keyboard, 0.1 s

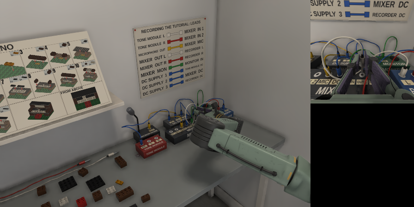R 192 599 1107, -54 9 84, 84 -1 54, 13. Base. Camera 706, -3 43 90, 100 8 0

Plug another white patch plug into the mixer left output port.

> f2 x6
